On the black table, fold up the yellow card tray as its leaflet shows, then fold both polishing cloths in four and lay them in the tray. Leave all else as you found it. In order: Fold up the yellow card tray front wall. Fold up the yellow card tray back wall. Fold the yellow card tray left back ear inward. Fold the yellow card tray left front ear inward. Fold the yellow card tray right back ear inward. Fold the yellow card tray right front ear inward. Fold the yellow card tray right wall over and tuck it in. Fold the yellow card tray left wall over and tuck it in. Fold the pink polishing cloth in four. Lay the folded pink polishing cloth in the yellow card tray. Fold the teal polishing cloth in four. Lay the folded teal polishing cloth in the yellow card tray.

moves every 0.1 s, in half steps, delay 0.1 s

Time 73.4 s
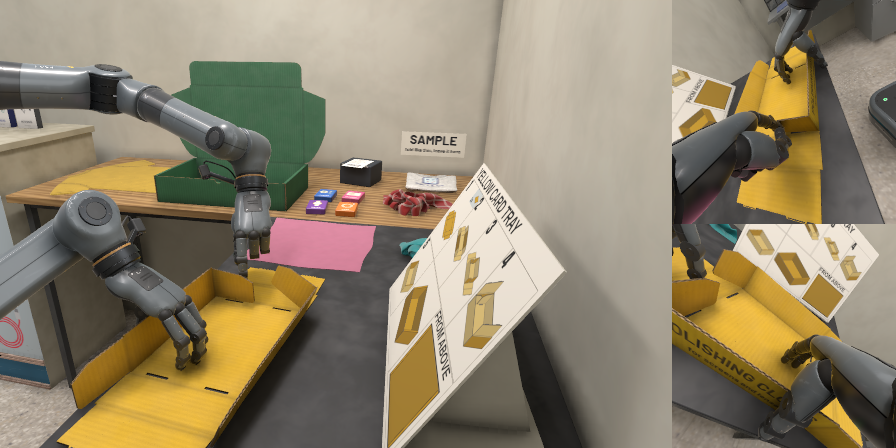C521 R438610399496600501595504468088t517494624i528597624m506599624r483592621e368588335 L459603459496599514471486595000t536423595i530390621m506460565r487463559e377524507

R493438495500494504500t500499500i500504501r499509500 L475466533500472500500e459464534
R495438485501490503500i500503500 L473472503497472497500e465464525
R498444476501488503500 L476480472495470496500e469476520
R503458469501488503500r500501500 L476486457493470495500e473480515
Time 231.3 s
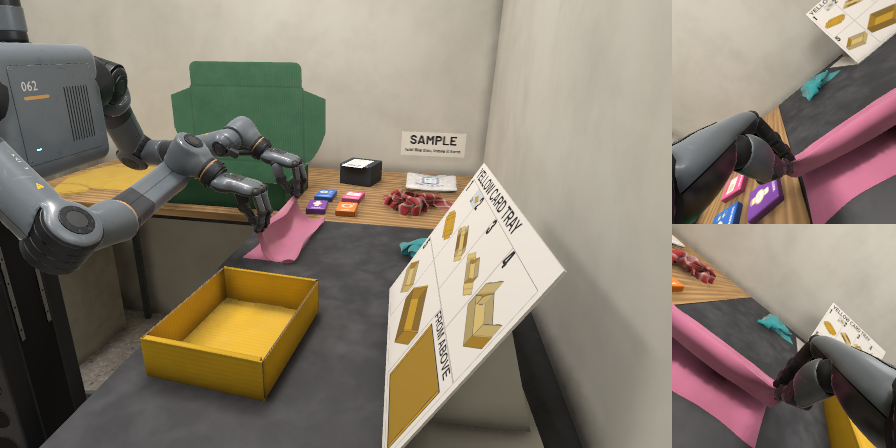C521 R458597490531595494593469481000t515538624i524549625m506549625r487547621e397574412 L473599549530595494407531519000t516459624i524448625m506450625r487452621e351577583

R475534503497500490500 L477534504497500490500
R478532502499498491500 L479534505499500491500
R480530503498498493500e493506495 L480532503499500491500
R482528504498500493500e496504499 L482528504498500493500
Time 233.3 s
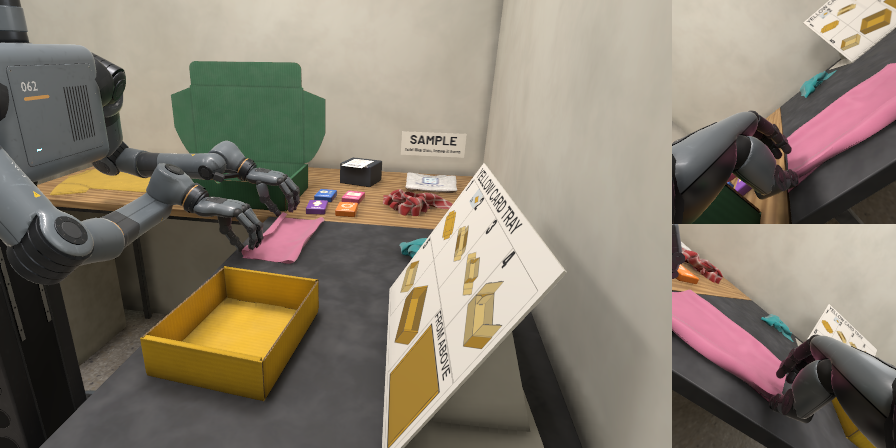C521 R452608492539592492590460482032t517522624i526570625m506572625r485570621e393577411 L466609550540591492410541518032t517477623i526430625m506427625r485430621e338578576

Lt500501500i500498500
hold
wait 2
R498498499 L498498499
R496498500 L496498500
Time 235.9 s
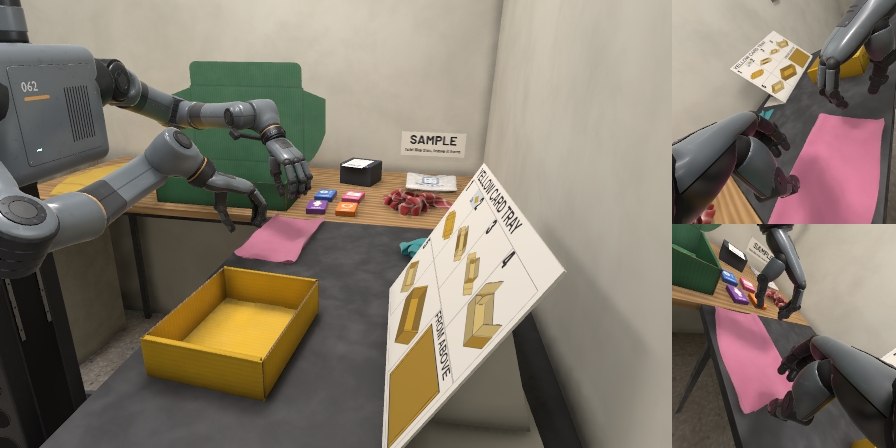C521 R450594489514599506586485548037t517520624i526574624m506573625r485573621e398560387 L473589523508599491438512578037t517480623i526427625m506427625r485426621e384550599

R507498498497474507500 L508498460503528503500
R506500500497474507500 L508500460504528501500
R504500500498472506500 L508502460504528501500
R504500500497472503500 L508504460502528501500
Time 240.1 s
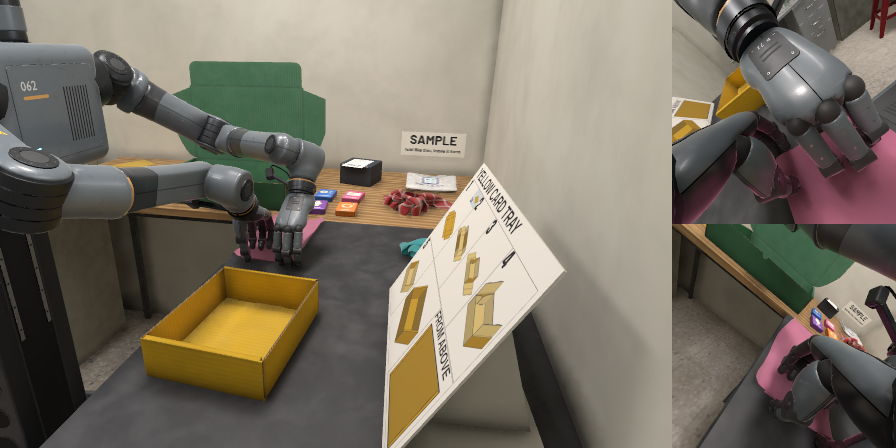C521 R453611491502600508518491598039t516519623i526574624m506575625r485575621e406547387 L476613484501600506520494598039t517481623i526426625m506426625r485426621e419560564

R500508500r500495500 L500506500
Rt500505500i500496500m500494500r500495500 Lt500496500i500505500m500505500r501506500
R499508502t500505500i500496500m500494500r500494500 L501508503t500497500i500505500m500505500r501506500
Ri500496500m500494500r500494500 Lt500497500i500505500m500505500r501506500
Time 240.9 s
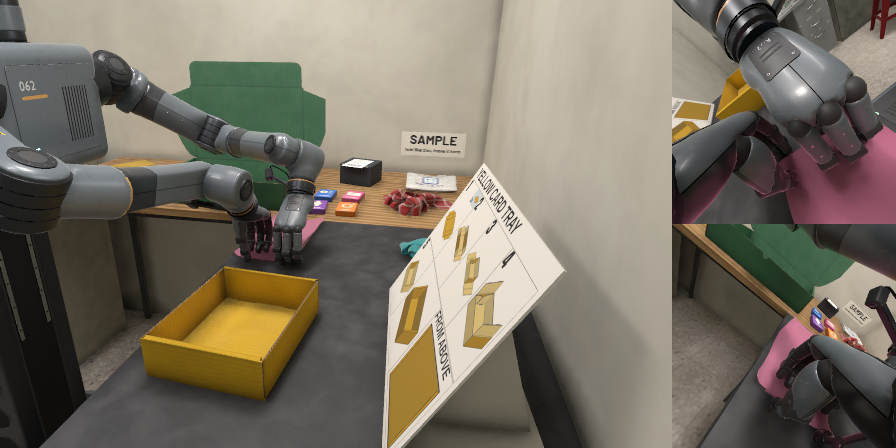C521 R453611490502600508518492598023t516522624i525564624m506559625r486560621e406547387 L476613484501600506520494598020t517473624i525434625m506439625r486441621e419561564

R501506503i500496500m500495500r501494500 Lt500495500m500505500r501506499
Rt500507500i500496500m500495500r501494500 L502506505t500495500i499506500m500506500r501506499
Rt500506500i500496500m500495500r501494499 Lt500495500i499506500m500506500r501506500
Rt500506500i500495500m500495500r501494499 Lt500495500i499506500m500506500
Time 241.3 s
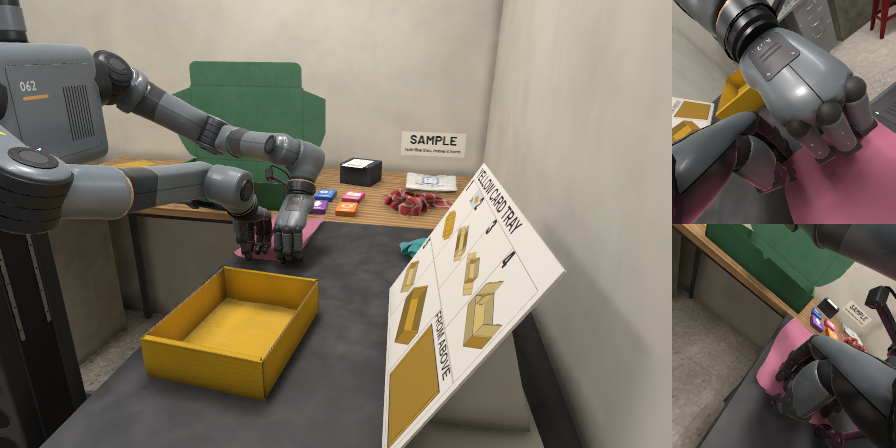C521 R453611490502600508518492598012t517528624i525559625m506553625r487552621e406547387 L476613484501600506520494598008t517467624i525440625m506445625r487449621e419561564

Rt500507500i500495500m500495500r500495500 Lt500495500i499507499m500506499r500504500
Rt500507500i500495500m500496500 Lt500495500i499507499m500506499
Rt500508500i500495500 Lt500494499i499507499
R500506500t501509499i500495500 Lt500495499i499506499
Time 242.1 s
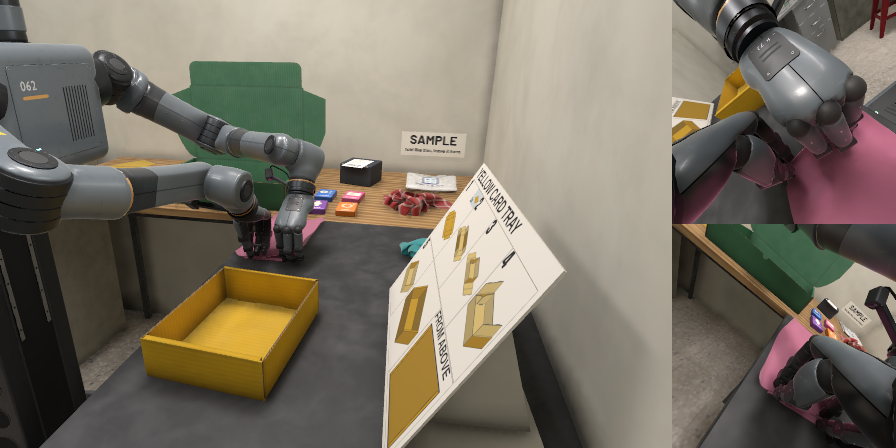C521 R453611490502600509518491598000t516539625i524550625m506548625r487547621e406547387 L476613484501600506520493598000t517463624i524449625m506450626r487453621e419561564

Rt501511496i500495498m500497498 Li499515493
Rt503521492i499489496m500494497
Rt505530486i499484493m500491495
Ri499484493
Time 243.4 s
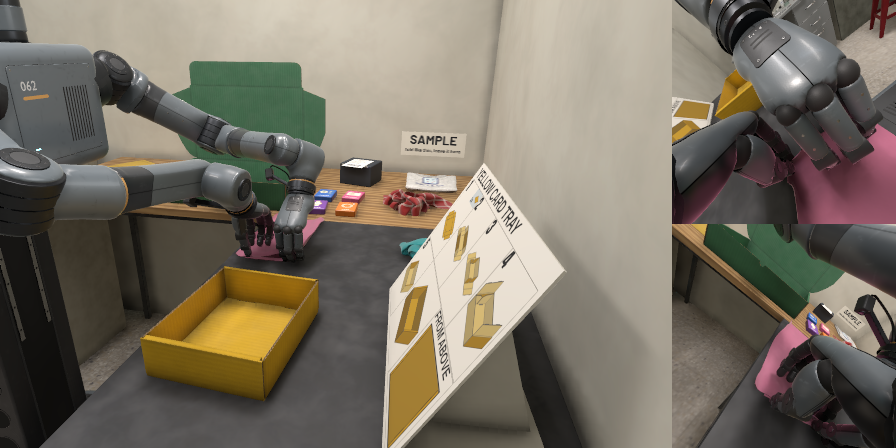C521 R453609490503599514518485597038t517521624i526575625m506575625r485573622e404547385 L476613484501600506520493598000t518461624i524449625m506449626r487453621e419561564

R503500499504500500500t500496500
R503500499
R503502499502500501500
hold
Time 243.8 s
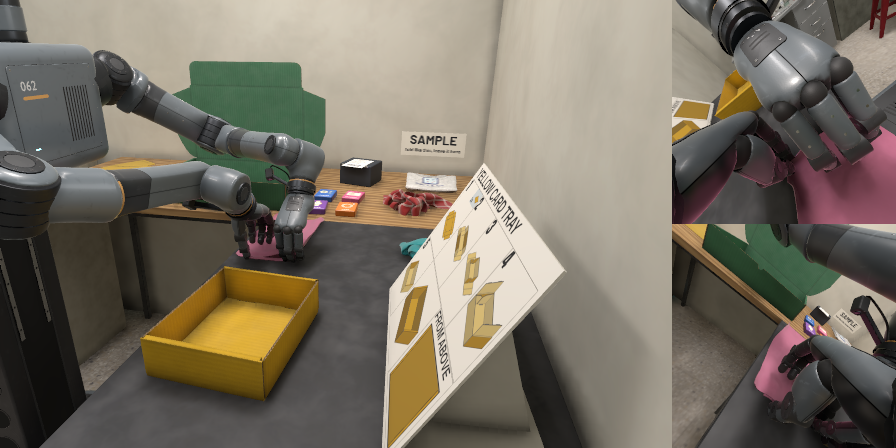C521 R453608490503599517518483597044t517517624i526577624m506577624r485576621e403548384 L476613484501600506520493598000t518461624i524449625m506449626r487453621e419561564

R501504498 Lm500511494
R500504500
R500506500
R500508500
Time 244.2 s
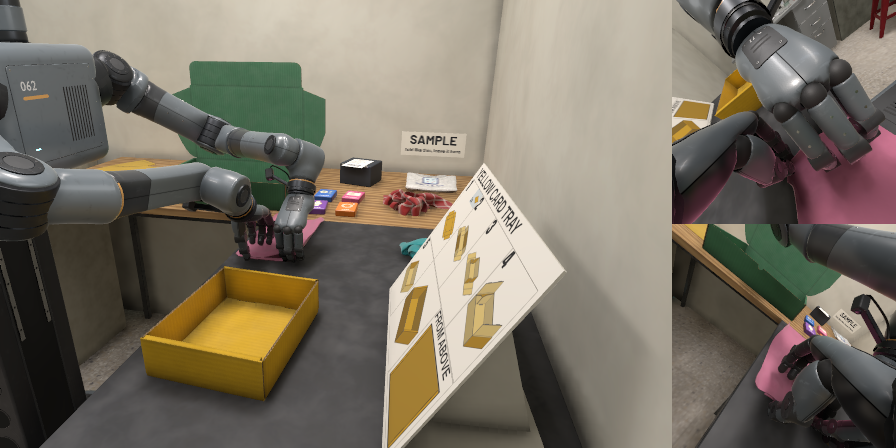C521 R453609490503598517518483597044t517517624i526577624m506577624r485577621e403548384 L476613484501600506520493598000t518461624i524449625m506449626r487453621e419561564

R500510500
R502508501
R502508501
hold
R500508500
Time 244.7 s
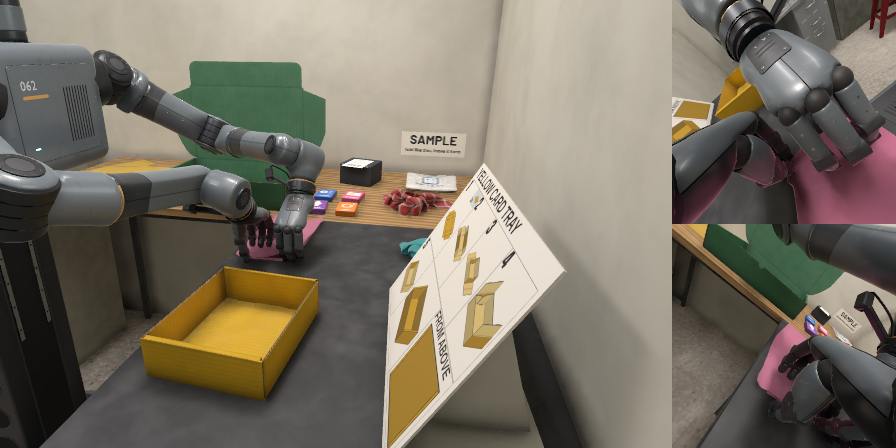C521 R453610490503598517518483597044t517516624i526577624m506577624r485577621e403549385 L476613484501600506520493598000t518461624i524449625m506449626r487453621e419561564

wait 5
R501506503503500499500
R502506505504500500500
R503506510506500500500
R504506512506500500500t500502499
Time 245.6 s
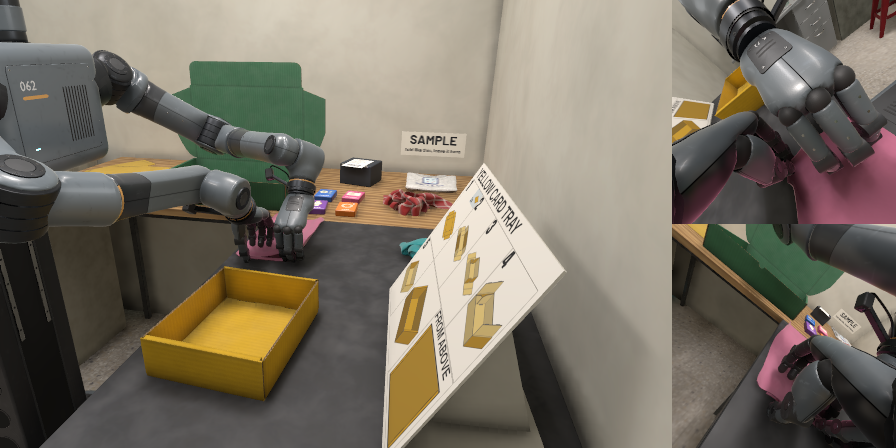C521 R453610491504598518518482597046t517515624i526577624m506577624r485577621e403549385 L476613484501600506520493598000t518461624i524449625m506449626r487453621e419561564

R503506514507500498500
R503506516t500504499
R503504516507500498500t500504500
R503504514
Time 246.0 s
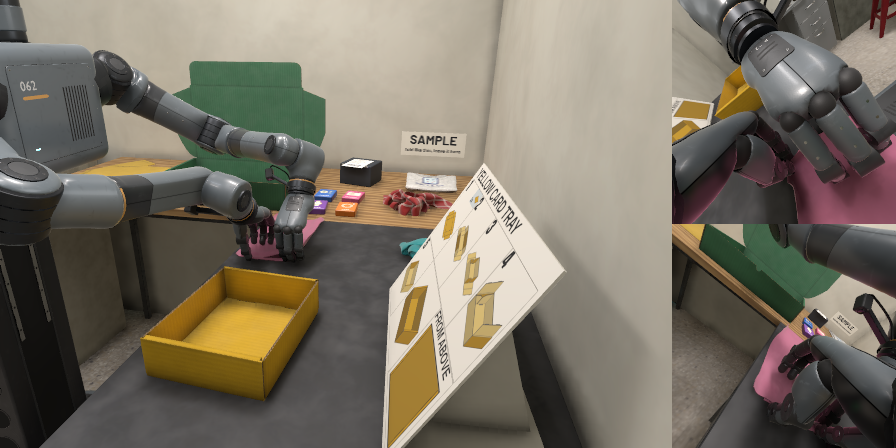C521 R454610493504598521518479596044t517516623i526577624m506577624r485577621e403550386 L476613484501600506520493598000t518461624i524449625m506449626r487453621e419561564

R504504512506500500500
R502504511506500500500
hold
R500504504t500501501
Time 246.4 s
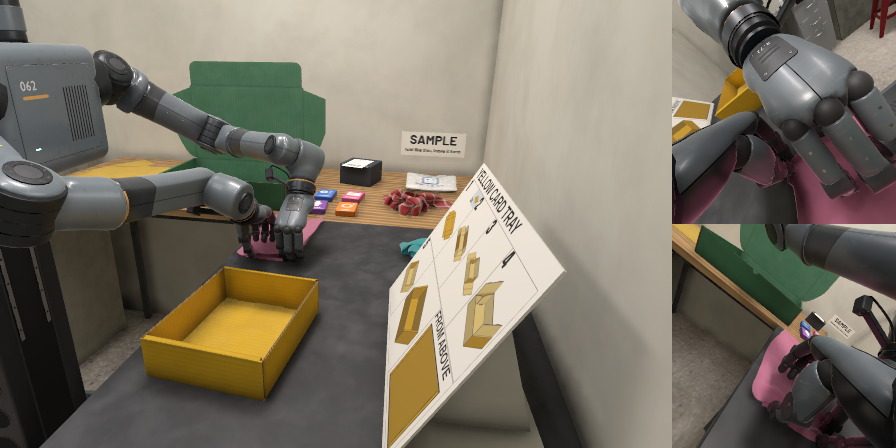C521 R454610496505597525518475595042t517518623i526577624m506577624r485577621e403552387 L476613484501600506520493598000t518461624i524449625m506449626r487453621e419561564

Rt500500501
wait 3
Rt501500500
hold
R499508502497498501500t500506500i500496500m500495500r500495500
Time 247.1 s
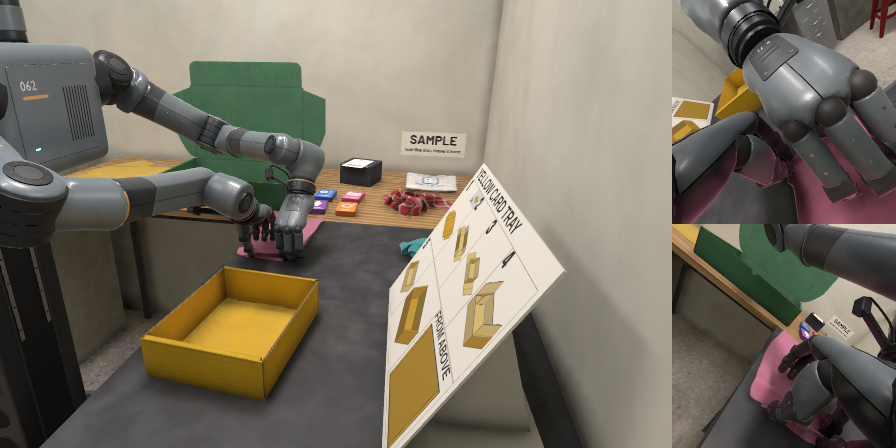C521 R455610496505597525518474595043t517517624i526577624m506577624r485577621e403551387 L476613484501600506520493598000t518461624i524449625m506449626r487453621e419561564

R500510500491498501500
R500512500484500503500i500496500m500495500r500495500
R500510500484502503500t500505499i500496500m500495500r500495500
R500510500489500502500t500505499i500496500m500495500r500495500
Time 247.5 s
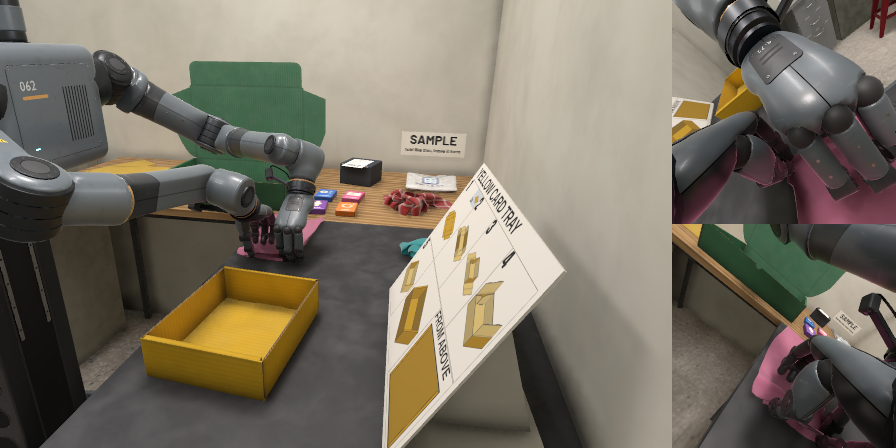C521 R454611495503599516518484597032t517522624i526572624m506571624r485570621e406550389 L476613484501600506520493598000t518461624i524449625m506449626r487453621e419561564

Rt500504500i500496500m500495500r500495500
R499506497i500496500m500495500r500495500
R500506496503500499500t500504500i500496500m500495500r500495500
R500506496504500500500t500505500i500496500m500495500r500495500
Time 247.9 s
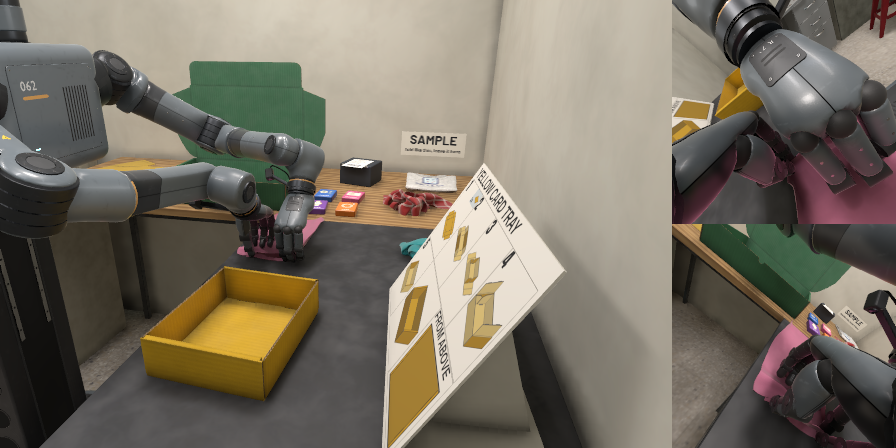C521 R454611494503599514518486597023t517526624i525567624m506564625r486564621e406549389 L476613484501600506520493598000t518461624i524449625m506449626r487453621e419561564

R500508496506500500500i500496500m500495500r500495500
R500508496506500500500t500504500i500496500m500495500r500495500
R500508496504500500500t500505500i500496500m500495500r500495500
R500508496504500500500t500505500i500496500m500495500r500495500
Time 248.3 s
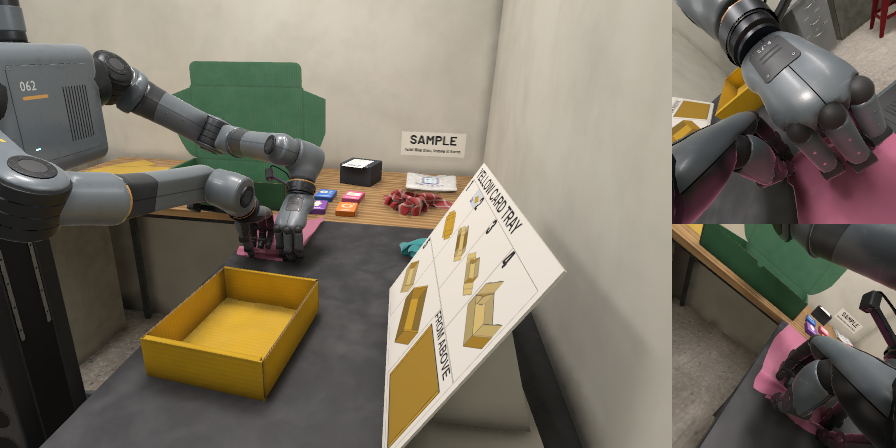C521 R454611493503598517518482597013t517530624i525562624m506558625r486558621e404550387 L476613484501600506520493598000t518461624i524449625m506449626r487453621e419561564

R499510497t500505500i500496500m500495500r500495500
R501510498t500506500i500496500m500495500r500495500
Rt500506500i500495500m500494500r500495500
Rt500507500i500495500m500494500r500495500
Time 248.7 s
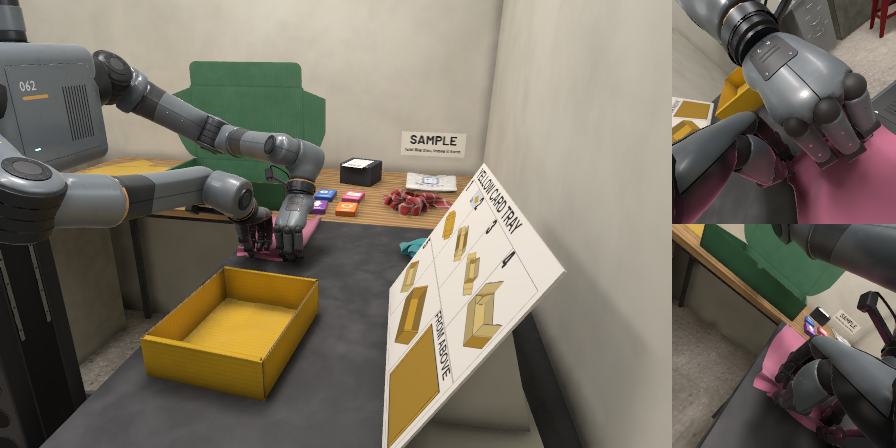C521 R454611493504598518518481597003t517534624i524557625m506552625r487551621e404550387 L476613484501600507520493598000t518461624i524449625m506449626r487453621e419561564

Rt500507499i500495500r500496500
Rt500508499i500495500
Rt500509499i500495500
Rt500508498m500496498
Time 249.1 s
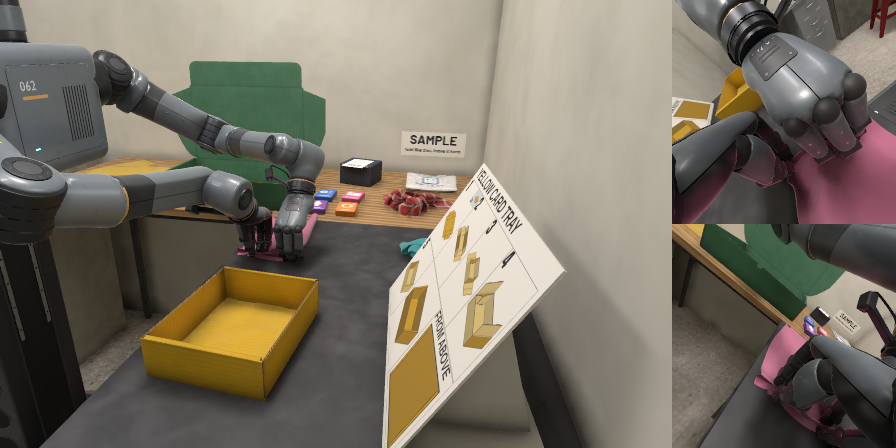C521 R454611493504598519518481597000t517536625i524552625m506550626r487548621e404550387 L476613484501600507520493598000t518461624i524449625m506449626r487453621e419561564

Rt502519493i499490496m500493496
Rt503529488i499485494m500490495
Rt504533485i499484492m500489494
Ri499485493
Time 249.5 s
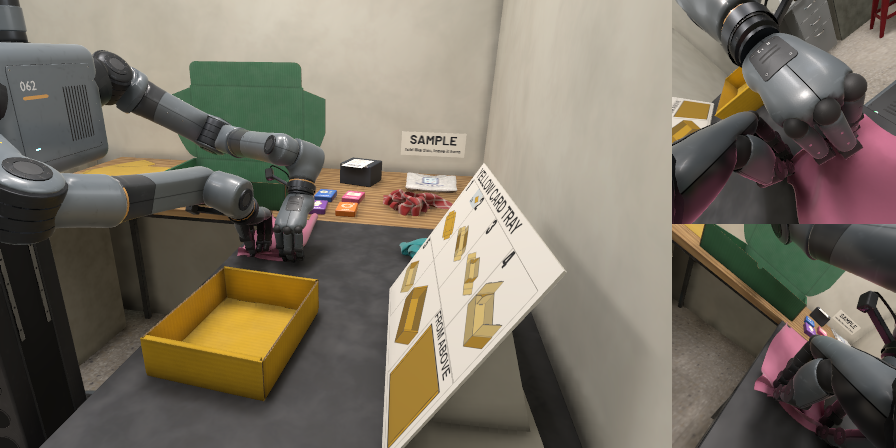C521 R454611493504598519518481596000t516538625i524549625m506549626r487548621e404550387 L476613484501600506520493598000t518461624i524449625m506449626r487453621e419561564

Rt505532486
hold
R499510497t505531486 Lt503473488
R499506497t504526489i499487494m500491495 L502502501t502477490i499512494m500509495
R499502497t504523491i499489495m500492496 L502496501t502480492i499510495m500508496
R501498498497500501500t503521492i499490496 L501486503t501482493i499509496
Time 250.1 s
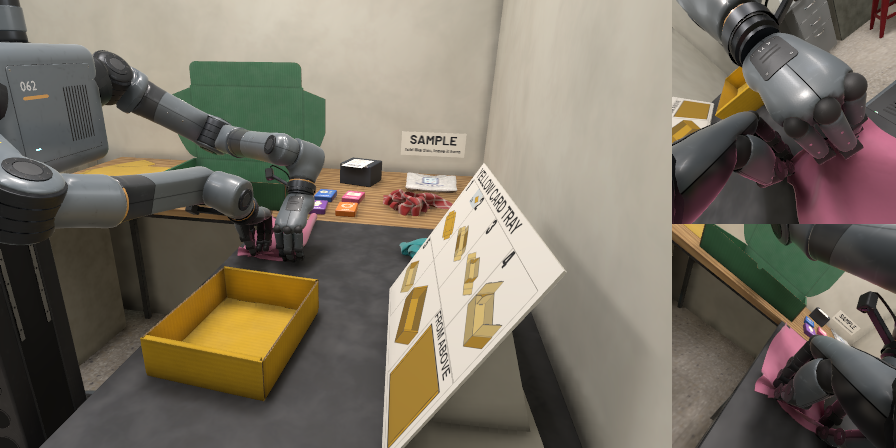C521 R454611493504598519518481596000t516539624i524550625m506550626r487548621e404550386 L476613484501600507520493598000t518461624i524448624m506449626r487453621e419560564

R500492500t503520493i499491496m500493496 L501478503498500499500t501484494m500507496
R499484502496500500500t503519494m500493497 L500470504t501485495i499509497m500507497
R499476502493500502500t503518494i499492497 L502466507497500501500t501486495i499509497
R501468503489500502500t503517494 L504458508496500500500m500506497
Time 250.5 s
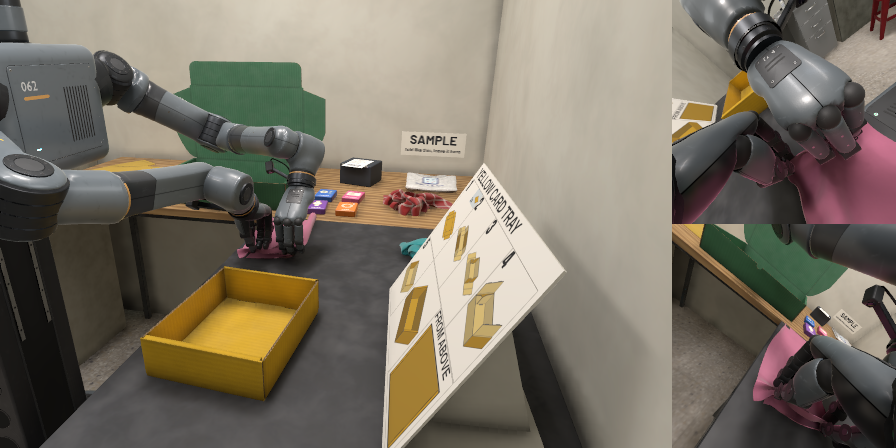C521 R454608493503599516518484597000t516540624i524551625m506550626r487548621e405548387 L476607485501600505520495598000t518461624i524448625m506450625r487453621e419559566

R501462503489500502500e521466508 L503454510496500500500t501486495i499508497
R500456504489500502500 L503448510496500500500
R500454504486500503500t502516495 L501446509495500502500
R500456506486500503500 L501446509
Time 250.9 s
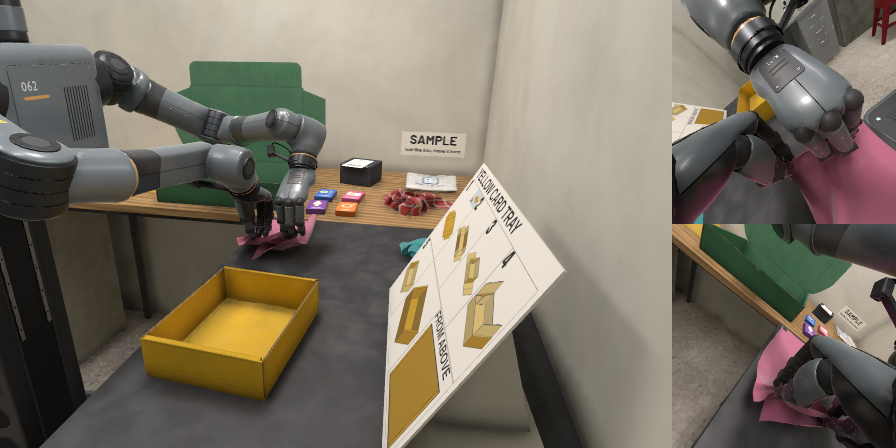C521 R454599493501600506518494598000t516539624i524551625m506550626r487548621e409541388 L477597487501600502520498598000t518461624i524448625m506450625r487453621e420556569

R500462506489500502500 L503452510497500501500t501487496
R500474504493500502500 L502470507
L501488503
hold
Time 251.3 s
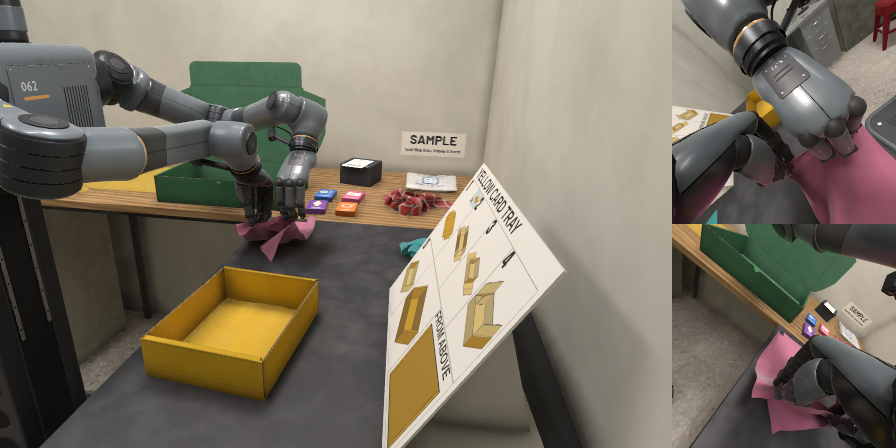C521 R454593494500600500518500598000t516540625i524551625m506550626r487548621e411537390 L477590488500600500520500598000t518461624i524448625m506450625r487453621e420554570

hold
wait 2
R498500499t502508497i500499499m500501499r499507502
Rt500482502i502523504m500525503r497529505
Rt501455500i504542502m500549501r495551502
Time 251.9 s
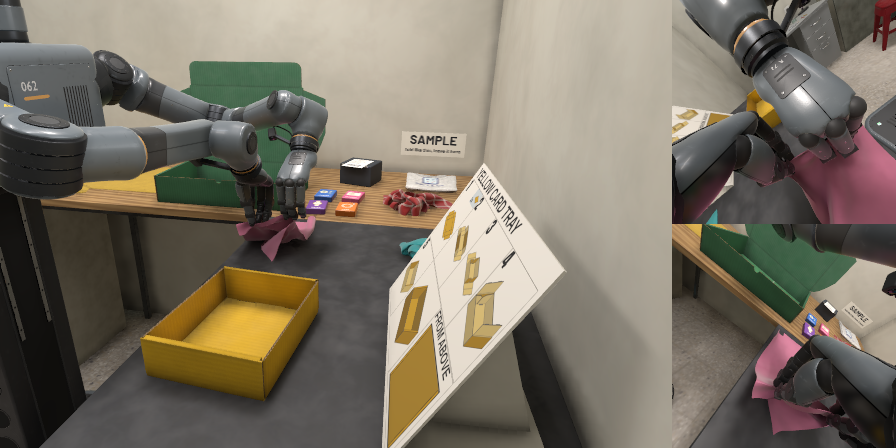C521 R454593494500600500518500598000t516540624i524553626m506552626r487552623e411537390 L477590488500600500520500598000t518461624i524448625m506450625r487453621e420553570

Rt501453499i504544499m500549498r496549497
Rt501465495i503528496 L498500499
Ri502517496m500513497r499511496
Rm500504498r500503499
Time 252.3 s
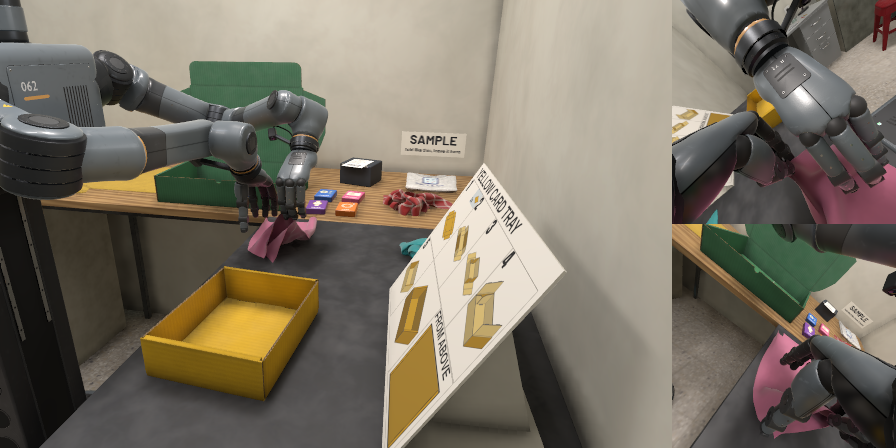C521 R454593494500600500518500598093t517491623i528598626m506604626r482605622e411537390 L477590488500600500520500598000t518461624i524448625m506450625r487453621e420553570

Rm500502499
hold
hold
hold
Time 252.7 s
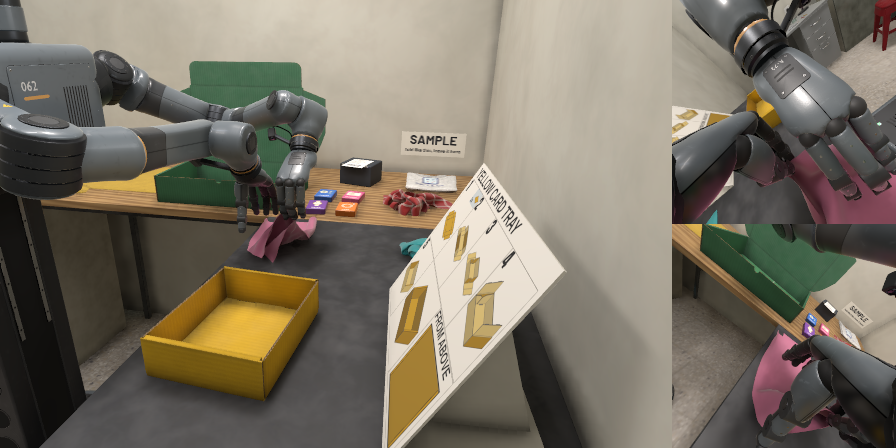C521 R454593494500600501518499598096t517487622i529604624m506607624r482607621e411537390 L477590488500600500520500598000t518461624i524448625m506450625r487453621e420554570

hold
R494498481498502499500 L500492500500494500500
R486498448500504500500 L502482501500486500500
R483496432501508503500 L502478501500480500500
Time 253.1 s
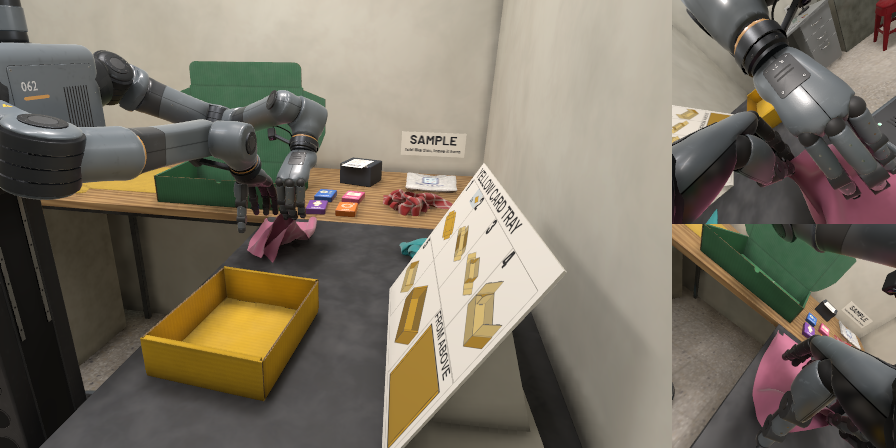C521 R453593491500600500519500598096t517487622i529604624m506607624r482607621e409537386 L477589489500600500517500599000t518461624i524448625m506450625r487453621e420553571

R490494436502514505500 L501480498500478500500
R499494451503520510500 L503486499500478500500
R505492459506524513500 L504488501498478499500e494492515
R504490465506528513500 L503488503498476499500
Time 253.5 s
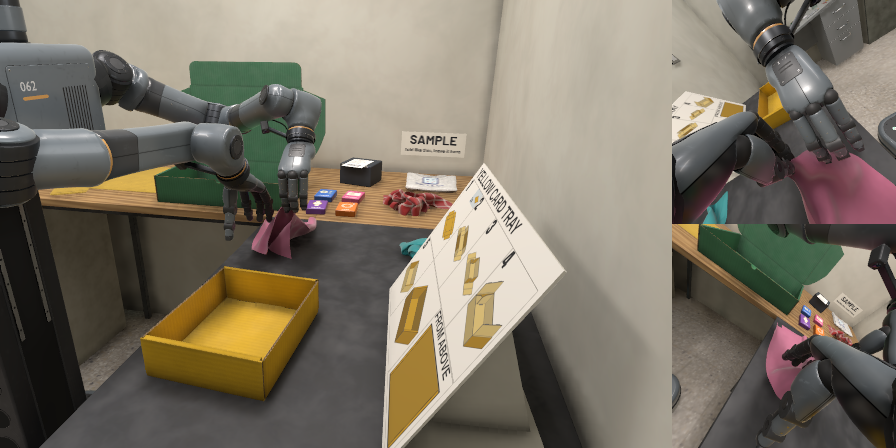C521 R452592478496600503531499595096t517487622i529604624m506607624r482607621e402536376 L478585488500600500501500600000t518461624i524448625m506450625r487453621e418552574

R506488468506528513500 L502486501500476500500
R505486470507528515500 L500484500500476500500
R504486472507528515500 L500484500500476500500
R503488475508530514500 L502486501500476500500
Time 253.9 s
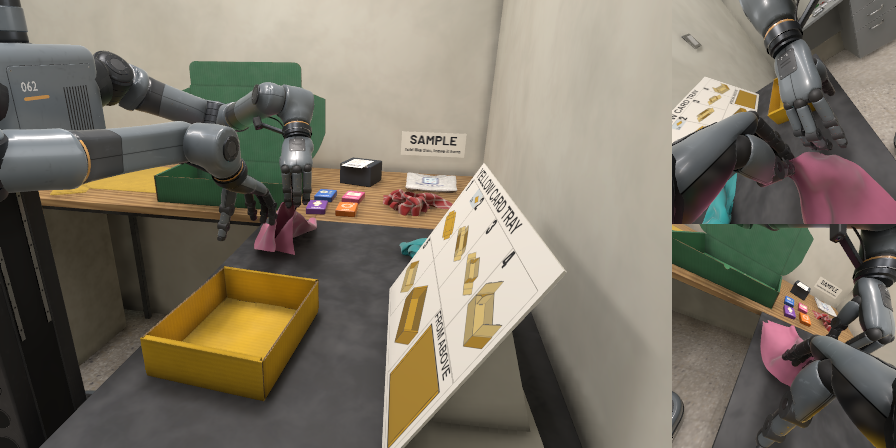C521 R452589472486599510550498587096t517487622i529604624m506607624r482607621e397535371 L478582489500600500483500599000t518461624i524448625m506450625r487453621e417551576

R504490478508530514500e483488483 L502488501500476500500
R501492479510528512500e479492481 L500488500500474500500
R504492478514526509500 L500486500500474500500
R504494478517526506500 L500486500500476500500
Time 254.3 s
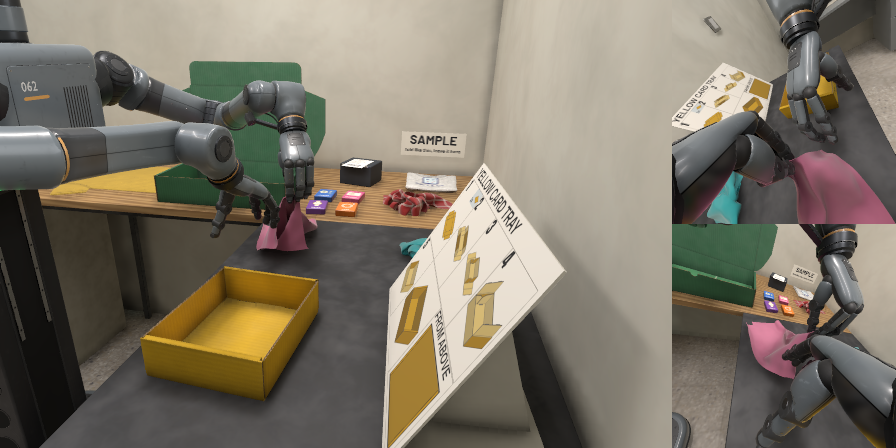C521 R453587468480596520568498574096t517487622i529604624m506607624r482607621e392534367 L479579489500600500465500594000t518461624i524448625m506450625r487453621e415551578

R504494478519526507500 L502488501500476500500
R506496479519526507500 L500488500500476500500
R507496481517526506500 L500488500500476500500
R507496481517526506500 L502490501500476500500
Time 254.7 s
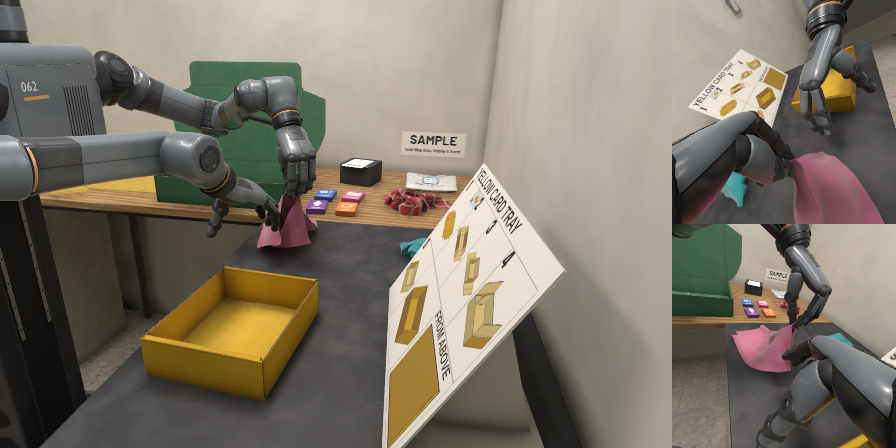C521 R454586464481591537581493559096t517487622i529604624m506607624r482607621e384536363 L479576489500600500449500586000t518461624i524448625m506450625r487453621e415551579

R509496482519526507500 L502490501500476500500
R511496483519526507500 L500490500500476500500
R510496485517526506500 L500490500500476500500
R509498486516524504500 L500492500500478500500m500505498
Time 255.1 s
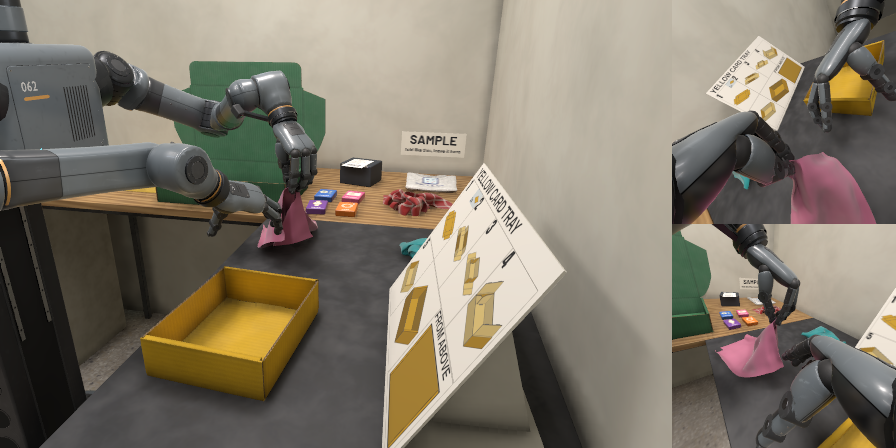C521 R456585460485584552591491541096t517487622i529604624m506607624r482607621e378538360 L479574489500600500434500575000t518461624i524448625m506451625r487453621e415551579

R509498486516524504500 L500492500500478500500
R511498487517524506500 L500492500500478500500
R511500489517524506500 L500492500501480498500
R512500492515522506500 L500492500503480499500
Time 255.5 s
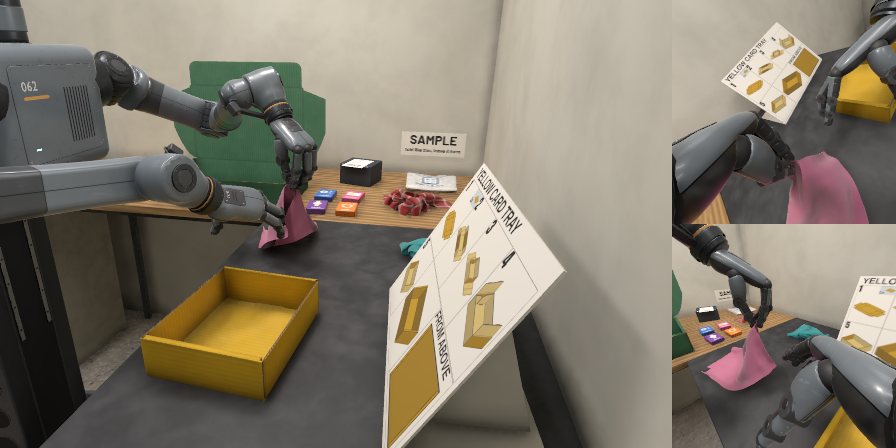C521 R458584458491578562596491525096t517487622i529604624m506607624r482607621e374542360 L479572489500600499424500565000t518461624i524448625m506451625r487453621e415552578

R512500492515522506500 L500494500500480500500
R513500494515522506500 L499494502500480500500
R512500496513520505500 L499496502500480500500
R512500496514520503500 L500494500500482500500
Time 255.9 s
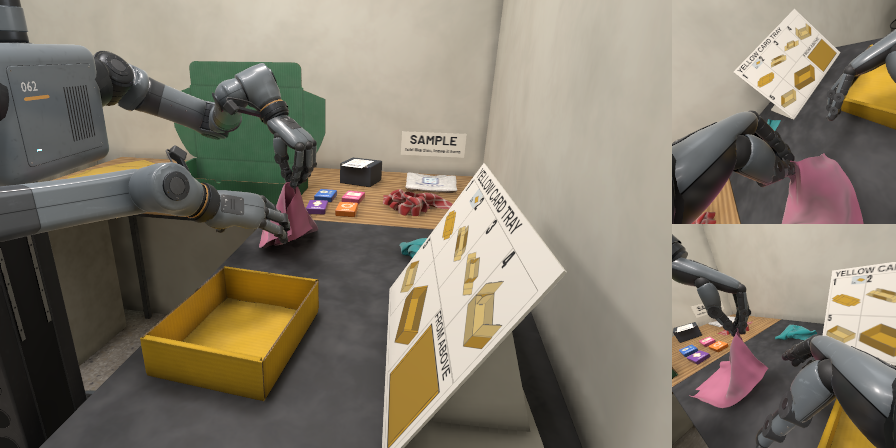C521 R462583457500569572600494506096t517487622i529604624m506607624r482607621e369551361 L479571489500600500414500551000t518461624i524448625m506451625r487453621e416553576

R510500495514520503500 L500496500500484500500
R510502497511518504500 L500496500500484500500
R511502500511516504500 L500496500500484500500
R510502502511516504500 L500498500500486500500
